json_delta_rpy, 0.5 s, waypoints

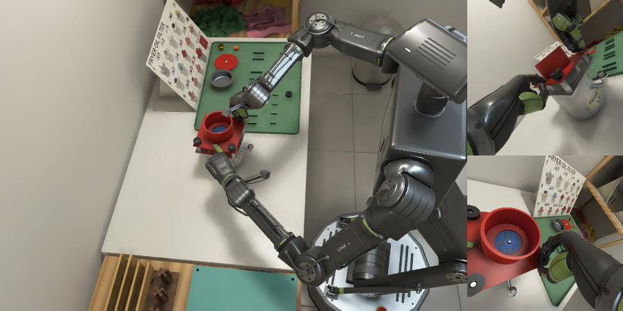R 560 -144 926, -1 0 -100, 74 -67 -1, 25, tips 11 26 123, 24 65 125, 6 68 125, -10 40 63, -21 39 56. L 591 30 875, 41 -40 -82, -59 56 -58, 0, tips 33 -78 95, 29 -110 121, 5 -40 64, -10 -38 58, -22 -37 55. Base. Camera 199 757 2087, 24 -52 -82, -95 -29 -9

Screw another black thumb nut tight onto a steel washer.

{"right": {"position": {"x": 0.1, "y": -1.8, "z": 0.1}, "rotation": {"roll": 0.3, "pitch": -0.4, "yaw": 28.1}, "grip": 0.24, "thumb": {"thumb_x": 4.3, "thumb_y": 3.8, "thumb_z": 0.0}, "index": {"index_x": -0.8, "index_y": -0.4, "index_z": -0.2}, "middle": {"middle_x": 0.0, "middle_y": -5.5, "middle_z": -0.4}, "ring": {"ring_x": 0.0, "ring_y": 0.0, "ring_z": 3.0}, "little": {"little_x": 0.0, "little_y": 0.0, "little_z": 3.0}}, "left": {"position": {"x": -0.5, "y": 0.0, "z": -3.8}, "rotation": {"roll": 0.7, "pitch": 0.5, "yaw": 0.0}, "thumb": {"thumb_x": 0.0, "thumb_y": 0.1, "thumb_z": 0.0}, "index": {"index_x": -0.8, "index_y": 7.6, "index_z": 2.5}, "middle": {"middle_x": 0.0, "middle_y": 0.0, "middle_z": -0.1}, "ring": {"ring_x": 0.0, "ring_y": -0.1, "ring_z": -0.1}, "little": {"little_x": 0.2, "little_y": -0.2, "little_z": 0.4}}, "base": {"forward": -0.1, "left": 0.1, "turn_left": 0.0}}
